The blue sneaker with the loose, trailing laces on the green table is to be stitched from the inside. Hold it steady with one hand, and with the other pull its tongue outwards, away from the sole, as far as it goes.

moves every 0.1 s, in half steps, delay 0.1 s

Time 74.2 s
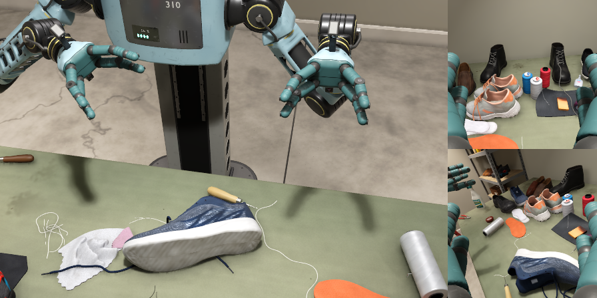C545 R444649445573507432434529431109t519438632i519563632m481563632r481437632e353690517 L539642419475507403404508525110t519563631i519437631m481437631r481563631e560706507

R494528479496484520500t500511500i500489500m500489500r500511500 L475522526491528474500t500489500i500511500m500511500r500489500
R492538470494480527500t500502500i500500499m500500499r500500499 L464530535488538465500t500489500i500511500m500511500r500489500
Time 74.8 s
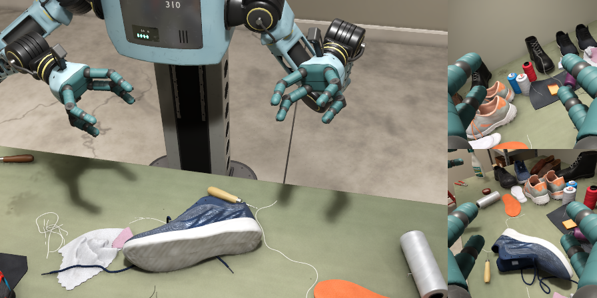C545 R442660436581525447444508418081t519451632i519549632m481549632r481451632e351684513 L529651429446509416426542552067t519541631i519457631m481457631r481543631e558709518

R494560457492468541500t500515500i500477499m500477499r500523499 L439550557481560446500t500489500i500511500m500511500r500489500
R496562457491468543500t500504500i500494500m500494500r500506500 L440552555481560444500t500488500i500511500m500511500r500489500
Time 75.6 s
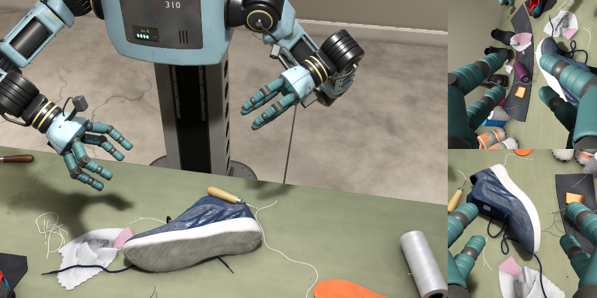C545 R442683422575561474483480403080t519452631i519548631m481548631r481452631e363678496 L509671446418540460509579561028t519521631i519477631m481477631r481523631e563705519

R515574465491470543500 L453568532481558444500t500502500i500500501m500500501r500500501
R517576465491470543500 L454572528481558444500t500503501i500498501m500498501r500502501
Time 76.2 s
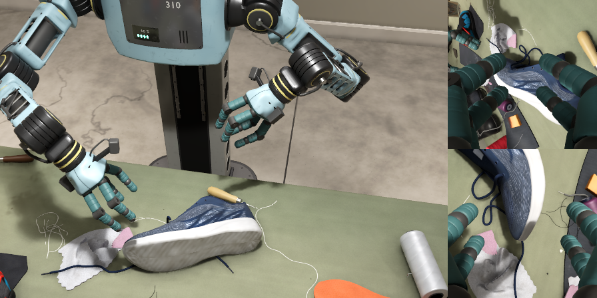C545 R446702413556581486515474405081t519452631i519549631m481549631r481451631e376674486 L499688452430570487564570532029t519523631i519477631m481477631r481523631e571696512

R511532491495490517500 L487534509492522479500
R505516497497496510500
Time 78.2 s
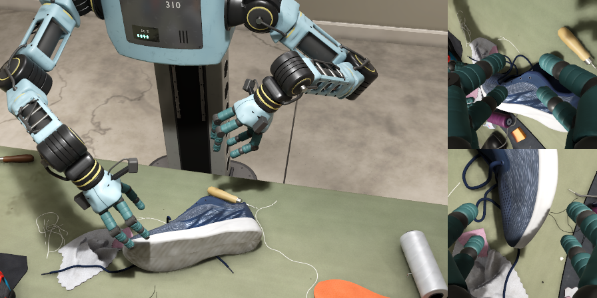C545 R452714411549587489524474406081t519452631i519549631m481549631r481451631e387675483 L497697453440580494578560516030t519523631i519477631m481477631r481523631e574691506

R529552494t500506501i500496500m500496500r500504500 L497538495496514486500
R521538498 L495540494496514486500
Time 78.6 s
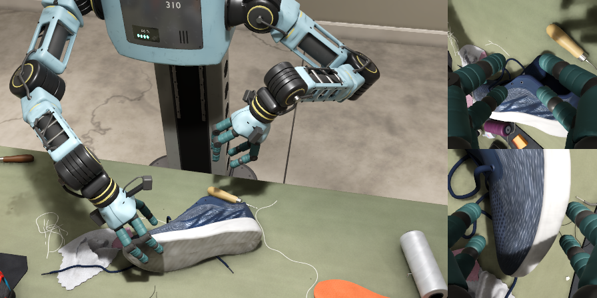C545 R456722409549587489524474406075t519456631i519546631m481546631r481454631e392677483 L496704452445584496583555509030t519523631i519477631m481477631r481523631e574689505

Rt500504500i500495500m500495500e505496497 L496542493494514486500
Rt500505500r500505500 L494544492494514486500
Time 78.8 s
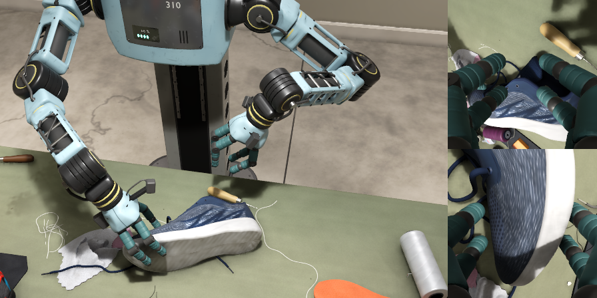C545 R457724409549587488524474406069t519459631i519544631m481544631r481456631e393677482 L496708451449586498586551503030t519523631i519477631m481477631r481523631e573690503

Rt500505500i500495500m500495500r500505500 L494544492496514486500
Rt500505500i500495500m500495500r500505500 L492544491495512488500
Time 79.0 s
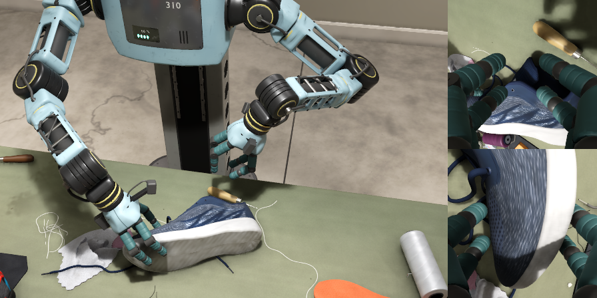C545 R458724409549587488524474406065t519461631i519542631m481542631r481458631e393677482 L496711450452588498588548500030t519523631i519477631m481477631r481523631e573690502

Rt500499500i500500499m500495500r500505500 L492544491497510491500
Rt500499500m500495500r500499500 L492538491498508493500
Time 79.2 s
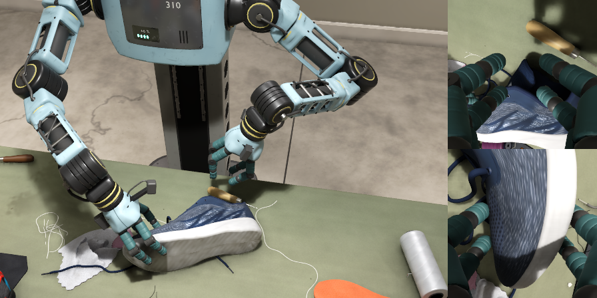C545 R458724409549587488524474406062t519463631i519541631m481539631r481461631e393677482 L495716449456590499590544495030t519523631i519477631m481477631r481523631e572691500

Rm500495500r500499500 L493530494
Ri500499501m500495500 L495518496
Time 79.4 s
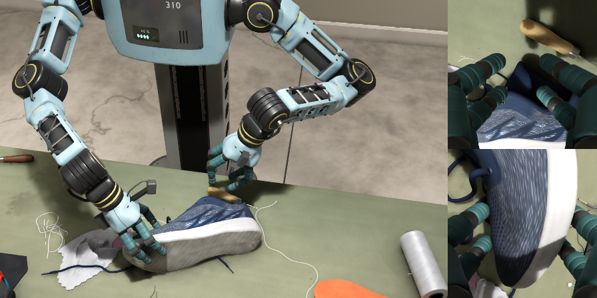C545 R457724409549587488524474406064t519462631i519542631m481537631r481461631e393677482 L495719449457590500590543493030t519523631i519477631m481477631r481523631e571691500

Ri500499501m500495500 L498508501498500499500
Rm500495500
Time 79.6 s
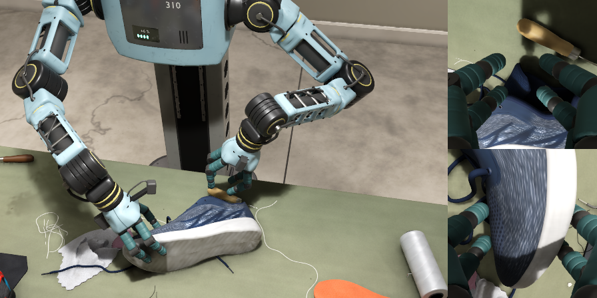C545 R458724409549587488524474406064t519462631i519542631m481533631r481460631e393676482 L494721448458591500590542492030t519523631i519477631m481477631r481523631e570692499

Rm500495500
Ri500500499m500495500
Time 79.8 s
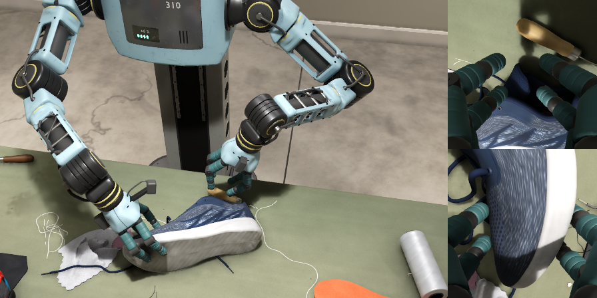C545 R458724409549587488524474406064t519462631i519542631m481531631r481460631e393676482 L494721448458591500590542492030t519523631i519477631m481477631r481523631e570692500

Rt500504500i500494500m500494499r500506500
Rt500513498i500481498m500482495r500520497
Rt500521495i500469494m500471489r500532493
Rt500523495i500466492m500467487r500535491 L496504501
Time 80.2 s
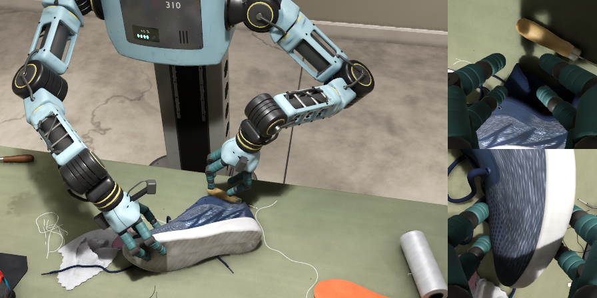C545 R457724409549587488524474406059t519464631i519539631m481528631r481462631e393677482 L494721448458591499590542492030t519523631i519477631m481477631r481523631e570692500

Rt500521495 L492514500
L487526496
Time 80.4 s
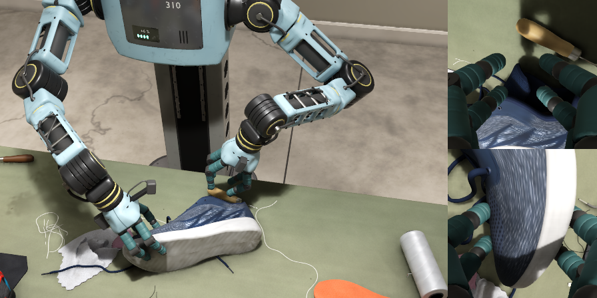C545 R457724409549587488524474406058t519465631i519539631m481528631r481463631e393676482 L494722448458591499590542492030t519523631i519477631m481477631r481523631e570692500

L482534497
L480534496
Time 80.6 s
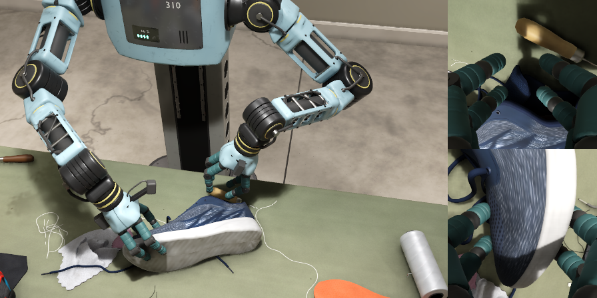C545 R457724409549587488524474406058t519465631i519539631m481528631r481463631e393676482 L493724447458591500590542492030t519523631i519477631m481477631r481523631e570693500

L484528499
L488520498t500494500i500505500m500505500r500495500
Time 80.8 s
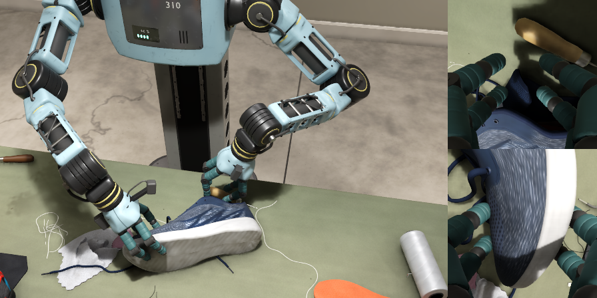C545 R457724409549587488524474406058t519465631i519539631m481528631r481463631e393676482 L491728447458591500590542492030t519523631i519477631m481477631r481523631e568694499

L492512500
L496508501t500494500i500505500m500505500r500495500
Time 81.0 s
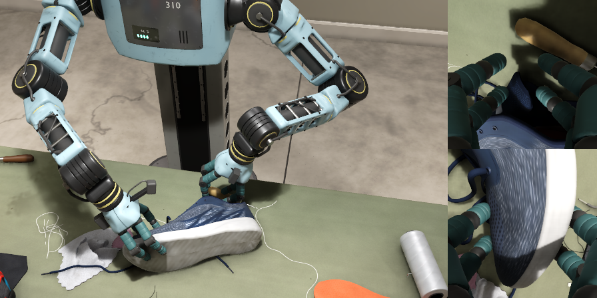C545 R457724409549587488524474406058t519465631i519539631m481528631r481463631e393676482 L490730447458591500590542492023t519519631i519480631m481480631r481520631e567696499

Lt500494500i500505500m500505500r500495500
Lt500494500i500505500m500505500r500495500
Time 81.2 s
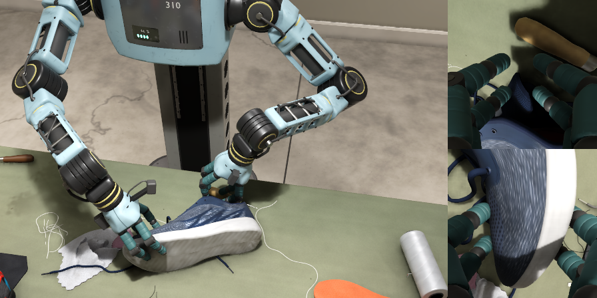C545 R457724409549587488524474406058t519465631i519539631m481528631r481463631e393676482 L490730447458591499590542492017t519516631i519482631m481482631r481518631e567696499

Lt500494500i500505500m500505500r500495500
Lt500494500i500505500m500505500r500495500
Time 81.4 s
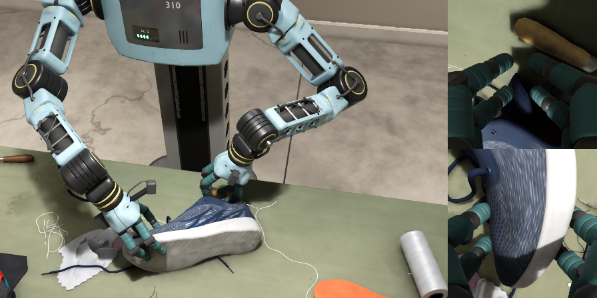C545 R457724409549587488524474406058t519465631i519539631m481528631r481463631e393676482 L490730447458591499590542492012t519513631i519485631m481485631r481515631e567696499

Lt500494500i500505500m500505500r500495500
L494498507500496500500t500494500i500505500m500500499r500495500
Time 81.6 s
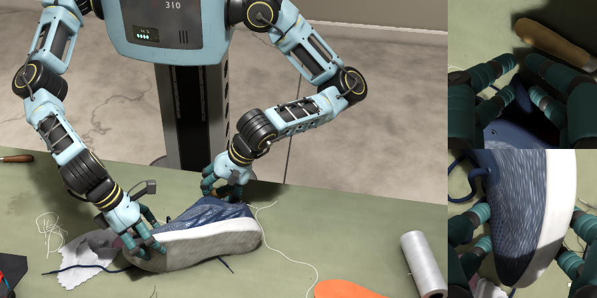C545 R457724409549587488524474406058t519465631i519539631m481528631r481463631e393676482 L490730447458591499590542492004t519508631i519488631m481486632r481513631e567696499

L486498512500488500500i500505500m500499500r500500499
L472498523499478502500i500505500r500500499
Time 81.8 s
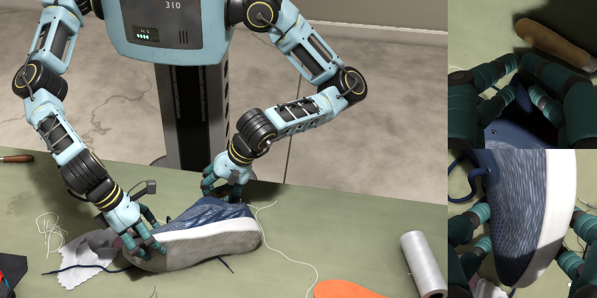C545 R457724409549587488524474406058t519465631i519539631m481528631r481463631e393676482 L490730447458591499591542494000t519505632i519491631m481485631r481512632e567696500

L457498531501468502500i500505500
L446498534501462502500t500495498i500505498m500506498r500492498
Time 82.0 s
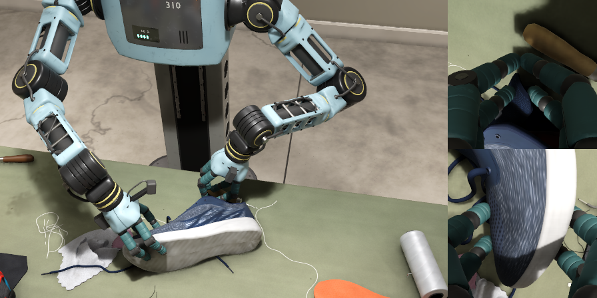C545 R457724409549587488524474406058t519465631i519539631m481528631r481463631e393676482 L487730449458590495590543502000t519505632i519492632m481485631r481513631e566697501

L440498534503458503500r500493498
L437498529503458505500m500506498r500493498
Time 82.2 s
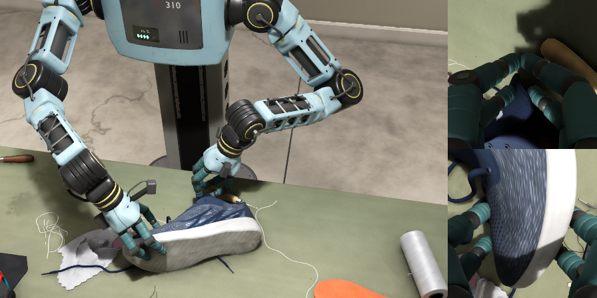C545 R457724409549587488524474406058t519465631i519539631m481528631r481463631e393676482 L483730451458590492590543510000t519505632i519492632m481486631r481512631e565699501

L434496526503458505500i500505497
L432496519503458505500r500494498
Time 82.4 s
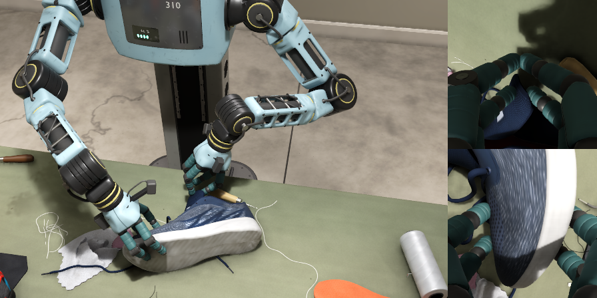C545 R457724409549587488524474406058t519465631i519539631m481528631r481463631e393676482 L478730454458590487587544522000t519504631i519492631m481487631r481511631e562702502

L431494515503458505500
L431494508501456504500i500505498e423544493
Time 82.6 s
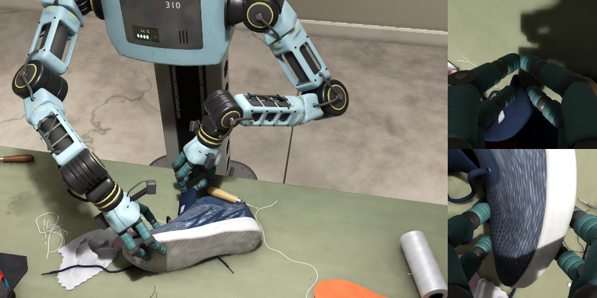C545 R457724409549587488524474406058t519465631i519539631m481528631r481463631e393676482 L472730455459589483583545533000t519504631i519492631m481487631r481511631e558705501

L430494504501456504500t500497498
L432494498501458502500i500504498
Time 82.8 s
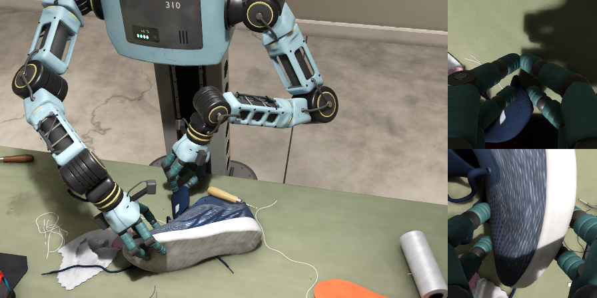C545 R457724409549587488524474406058t519465631i519539631m481528631r481463631e393676482 L465729455461589477576546547000t519504631i519491631m481487631r481511631e548711501

L435494493503460503500
L444494492503466503500
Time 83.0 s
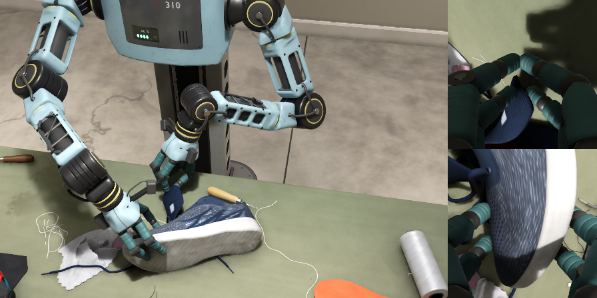C545 R457724409549587488524474406058t519465631i519539631m481528631r481463631e393676482 L460729455463589474571546554000t519504631i519491631m481487631r481511631e544712500

L452494492501470502500
L466494494499478502500
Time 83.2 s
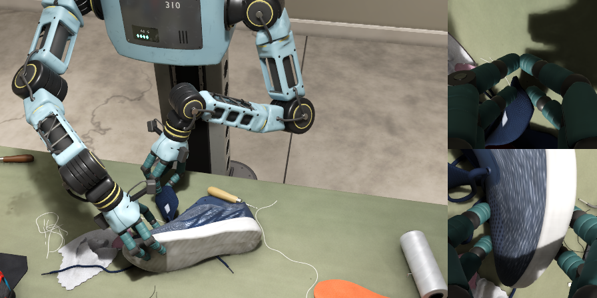C545 R457724409549587488524474406058t519465631i519539631m481528631r481463631e393676482 L455729454465589471564546561000t519504631i519491631m481487631r481511631e538714499

L480496498499488502500t500498499
hold
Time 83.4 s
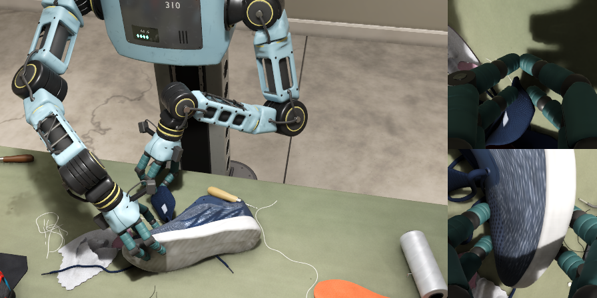C545 R457724409549587489524474406058t519465630i519539631m481528631r481463631e393676482 L453728453467589469560546566000t519504631i519491631m481489630r481512631e533715498

hold
hold
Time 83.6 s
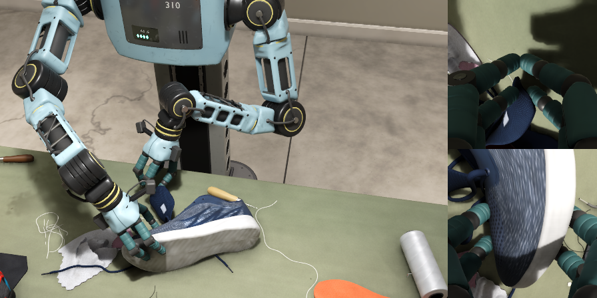C545 R457724409548587489525474407058t518465630i519539631m481528631r481463631e393676482 L452728453467589468559546566000t519504631i519491631m481489630r481512631e532716498

L499498502i500503498
Rt500516498i500474495m500475492r500525495 L499496502t500506500i500496500m500496500r500500499
Rt500505499i500491499m500491498r500509499 L499496504t500521501i500482501m500484501r500514500
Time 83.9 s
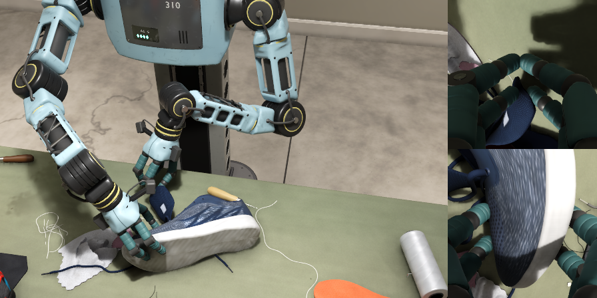C545 R457724409548587489525474407058t518465630i519539631m481528631r481463631e393676482 L452728453467589468559546566000t519505631i519491630m481489630r481513632e532716498

Rt500499500i500501500m500501500r500499500 L501494504t500530501i500472501m500475501r500524500
Rt500497500i500503500m500503500r500497500 L500490506t500527500i500474500m500477500r500523499
